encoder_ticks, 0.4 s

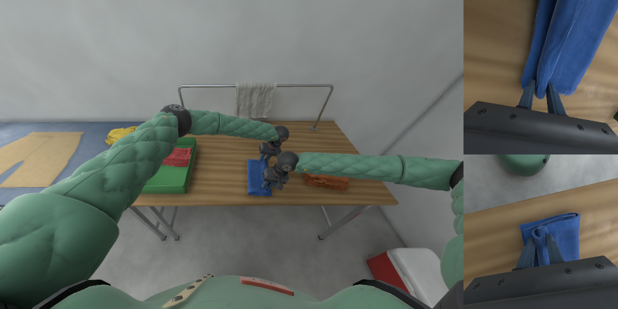R joints 67 57 -97 122 -110 60 -113, 574 -184 35, 0 27 -96, -1 96 27, 24. L joints 80 -1 -108 73 -99 85 -102, 756 -190 33, 0 28 -96, -1 96 28, 24. Torso joints 770. Base. Head 0 46. Camera 146 -6 730, 69 0 -73, 0 -100 0
2806,2694,942,3442,792,2733,765,24,2959,2042,817,2883,923,3020,887,24,770,0,0,2048,2048,2571

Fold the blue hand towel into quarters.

2819,2695,944,3451,795,2760,774,24,2964,2052,831,2898,928,3009,888,24,771,0,0,2048,2048,2571
